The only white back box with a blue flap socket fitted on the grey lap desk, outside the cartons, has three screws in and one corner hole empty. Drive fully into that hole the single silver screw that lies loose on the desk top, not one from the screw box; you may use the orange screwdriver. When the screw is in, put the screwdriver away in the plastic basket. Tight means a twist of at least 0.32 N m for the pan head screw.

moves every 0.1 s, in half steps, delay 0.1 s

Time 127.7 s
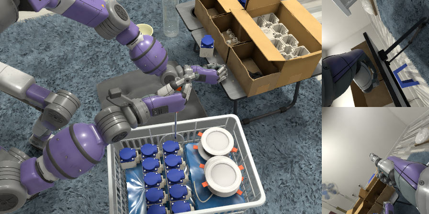C555 R506650379537500593593500463000t566595579i522543569m505543569r488540567e400670313 L549722449569510571428506569000t517462606i519446608m507457570r490459563e453657442

L500504500
L498504500
L500502500
L500502500
hold
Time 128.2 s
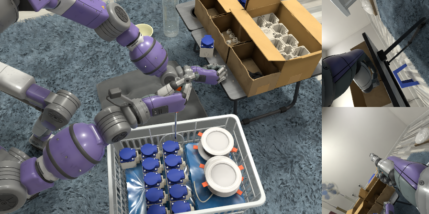C555 R506650379537500593593500463000t566595579i522543569m505543569r488540567e400670313 L549722449569510571428506569000t517462606i519446608m507457570r490459563e454658441

hold
Lt501499500i500501500
Lt501500500i500501500
Lt500501500i500499500
Lt500502500i500498500
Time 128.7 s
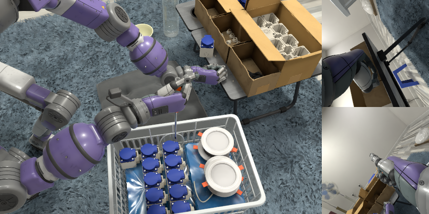C555 R506650379537500593593500463000t566595579i522543569m505543569r488540567e400670313 L549722449569510571428506569000t517462606i519446608m507457570r490459563e453658441

Lt500503500i500497500
Lt500507502i499492500m500500502r500500501
Lt500505500r500501502
Lm500500502r500501503
Lm500500502
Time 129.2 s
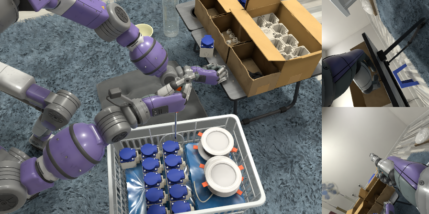C555 R506650379537500593593500463000t566595579i522543569m505543569r488540567e400670313 L549722449569510571428506569006t517469607i518438608m507457572r490460564e454658441

hold
hold
hold
L500494500
L498490500
L496486499
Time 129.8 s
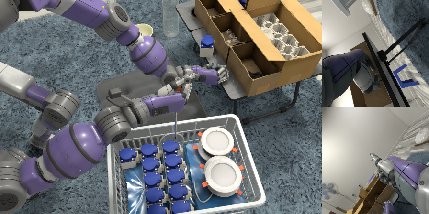C555 R506650379537500593593500463000t566595579i522543569m505543569r488540567e400670313 L549721449569510571428506569007t517469606i518437608m507457574r490460566e453657443

L496484499
L496486499494496499500
L494494499488492499500e501492513
L494496499480488500500
L495496497471484500500
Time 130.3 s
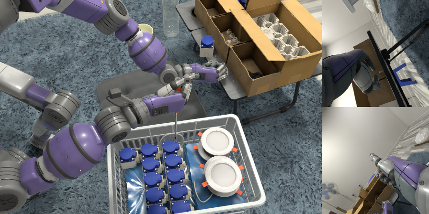C555 R506650379537500593593500463000t566595579i522543569m505543569r488540567e400671313 L548719449566516574425512565007t517469606i518437608m507457574r490460566e453655447

L493496496469480499500
L494496499469480499500
L494496499469480499500
L494496499470480498500
L494496499468478497500
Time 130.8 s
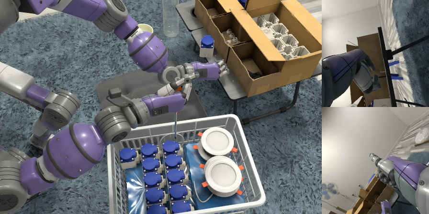C555 R506650379537500593593500463000t566595579i522543569m505543569r488540567e400671313 L545719448552538577415528544007t517469606i518437608m507457574r490460566e451655449

L494496499468478497500
L494496499470476496500
L496496499472476496500
L496496499472476496500
L496498499471476494500
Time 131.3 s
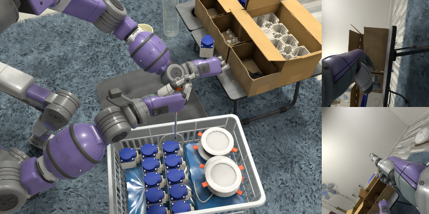C555 R506650379537500593593500463000t566595579i522543569m505543569r488540567e400671313 L543718448537557573409539516007t517469606i518437608m507457574r490460566e450655448

L496498499471474494500
L498498502471474494500
L500498502473474494500
L500500500473474494500
L500498500473472494500
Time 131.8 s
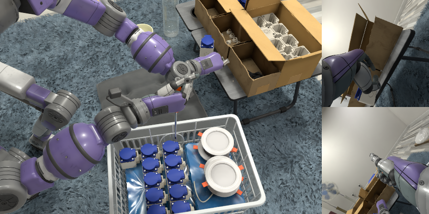C555 R506650379537500593593500463000t566595579i522543569m505543569r488540567e400671313 L542719448525574563412544483007t517469606i518437608m507457574r490460566e450657446

L502498502473472492500e509502488
L502500502475472492500
L502500502475472494500
L503500503475470494500
L503500503475470492500
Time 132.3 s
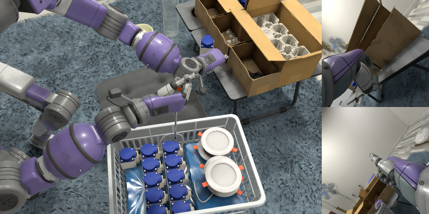C555 R506650379537500593593500463000t566595579i522543569m505543569r488540567e400670313 L542719448515587548423541450007t517469606i518437608m507457574r490460566e452658442

L503502503475470492500
L505502503477470495500
L505502503477470495500
L505502503477470493500
L505502503477468493500
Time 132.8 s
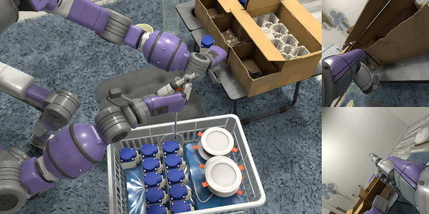C555 R506650379537500593593500463000t566595579i522543569m505543569r488540567e400671313 L543720448509595530443530423007t517469606i518437608m507457574r490460566e456659436

L507502506479470495500
L507502504479470495500
L507502504480470496500
L509502504480470496500
L509504504480468496500
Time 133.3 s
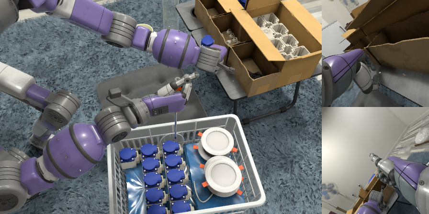C555 R506650379537500593593500463000t566595579i522543569m505543569r488540567e400671313 L545721448507599514469515406007t517469606i518437608m507457574r490460566e462657430

L509504504480470496500
L509502506482472498500
L505502503486476499500
L504500501490482498500
L502500500494490499500
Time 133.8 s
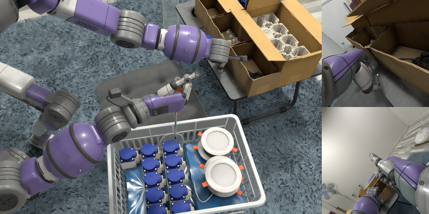C555 R506650379537500593593500463000t566595579i522543569m505543569r488540567e400671313 L547722449508600501492501400007t517469606i518437608m507457574r490460566e469652425

hold
hold
hold
L500504500t500498500i500501499
L502508500i500502499m500500499r500500499
L502508500i500503500m500500501r500500501
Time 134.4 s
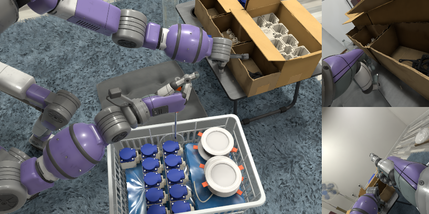C555 R506650379537500593593500463000t566595579i522543569m505543569r488540567e400670313 L547723449507600500493500400005t517468606i518438608m507457574r490460566e470651424

L500508500i500501500m500499500r500499500
L500506500i500501500m500500499r500500499
L502504498t500499500m499500500r500500499
L502502500t500500499i500502499m499500500
Lt500499500i500502500m500500501r500500501
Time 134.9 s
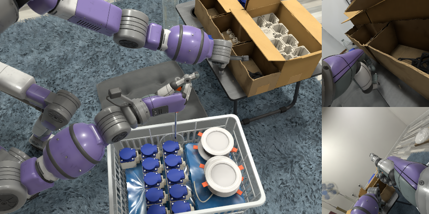C555 R506650379537500593593500463000t566595579i522543569m505543569r488540567e400670313 L548724449508600500493500400003t517466606i518440608m506457573r490460565e471650423

Li500501500r500500501
Lt501499500i500501500m500500499r500500499
Lt501500500m500500501r500500501
Li500501500m500500499r500500499
Lt500499500i500502500m500500501r500500501
Li500501500
L498500498i500501499m500499499r500500499
Lt500501500i500501500m500499501r500500501
Lt500500499i500501500m500500499r500500499
Li500501500m500500499r500500498
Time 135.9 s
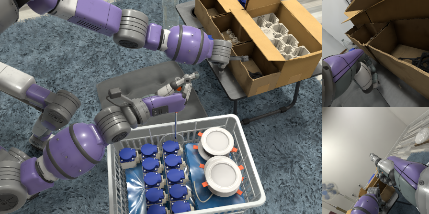C555 R506650379537500593593500463000t566595579i522543569m505543569r488540567e400670313 L547724449507600500493500400001t518465606i518442608m506456573r490460566e471650423

Lt500499500m500500498
Lt500500501m500500502r500500501
Lt500499501i500501500m500500501r500500501
Lt500499500m500500499r500500499
hold
Lt500499500i500499500m500500502r500500501
Lm500500502
hold
Lr500500501
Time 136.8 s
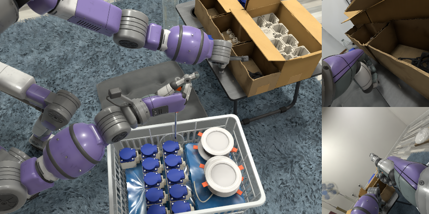C555 R506650379537500593593500463000t566595579i522543569m505543569r488540567e400670313 L548724448508600500493500400000t518463606i519442608m507457574r490460566e471650423

hold
hold
L500498502
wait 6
L502500498
hold
hold
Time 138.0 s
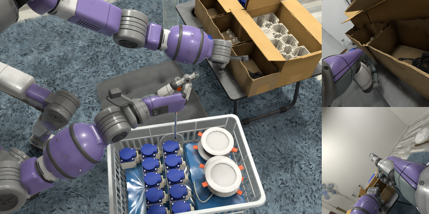C555 R506650379537500593593500463000t566595579i522543569m505543569r488540567e400670313 L548724449508600500493500400000t518463606i519442608m507457574r490460566e471650423

hold
L498502502
hold
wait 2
Lt499496500i500505500
hold
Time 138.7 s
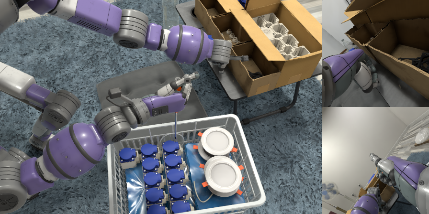C555 R506650379537500593593500463000t566595579i522543569m505543569r488540567e400670313 L547724449508600500493500400000t518463606i519443608m507457574r490460566e471650423

Lt500496500
Lt500500499i500501499
Lm500500499r500500499
L500502500m500500498r500500498
Lt501498499i500502499m500500497r500500497
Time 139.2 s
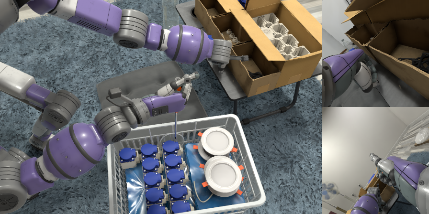C555 R506650379537500593593500463000t566595579i522543569m505543569r488540567e400670313 L548724449508600500493500400000t517462606i519445608m507457573r490460565e471650423

hold
hold
L500498500
L500494500
L500492500
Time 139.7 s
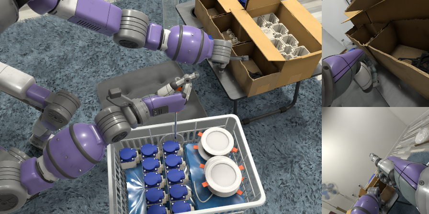C555 R506650379537500593593500463000t566595579i522543569m505543569r488540567e400670313 L548724449507600500493500400000t518462606i519445608m507457571r490460563e471650423

L500494500
L500494500
L500494500
hold
hold
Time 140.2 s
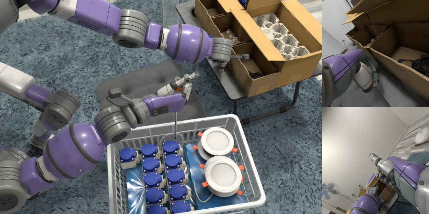C555 R506650379537500593593500463000t566595579i522543569m505543569r488540567e400670313 L548722449508600500493500400000t518462606i519445608m507457571r490460563e470651424

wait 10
L500482502500498500500
L497466503498494500500
L497454505498490500500
L497452505498488502500
L497452512500488502500
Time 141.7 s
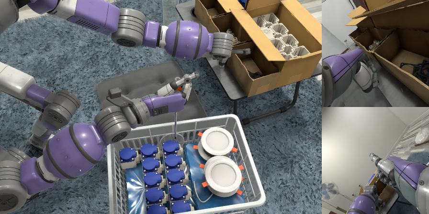C555 R506650379537500593593500463000t566595579i522543569m505543569r488540567e400670313 L547715449508600499498499400000t518462606i519445608m507457571r490460563e469651427

L496454518500488502500e504488521
L492462529498488502500
L490472539498488502500
L488484545498488502500
L487492548498488502500
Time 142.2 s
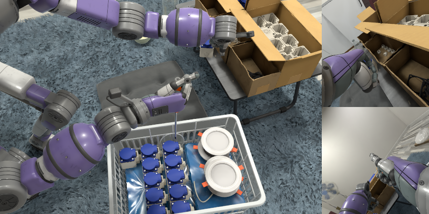C555 R506650379537500593593500463000t566595579i522543569m505543569r488540567e400671313 L545705456507600499509498400000t518462606i519445608m507457571r490460563e469649433

L487496550500490502500
L489498551500492502500
L490500547500494500500
L491502543500494500500
L491504539
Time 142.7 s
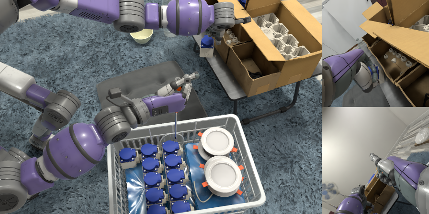C555 R506650379537500593593500463000t566595579i522543569m505543569r488540567e400671313 L542705469506600498517497402000t518462606i519445608m507457571r490460563e469646438

L495504534500498500500
L493504533
L494506525
L497504516
hold
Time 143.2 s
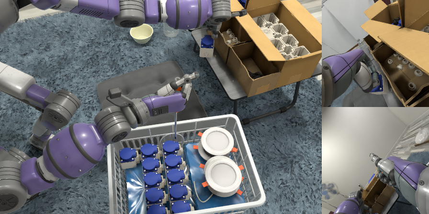C555 R506650379537500593593500463000t566595579i522543569m505543569r488540567e400671313 L541706477506600498519497402000t518462606i519445608m507457571r490460563e469644440

hold
hold
L500504500
L500508498
L500510498
L500512500
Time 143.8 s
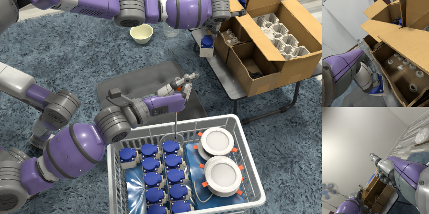C555 R506650379537500593593500463000t566595579i522543569m505543569r488540567e400671313 L541707478506600498519497402000t518462606i519445608m507457571r490460563e469644439

L500512500
L500510498
L500508500
L500506500
hold
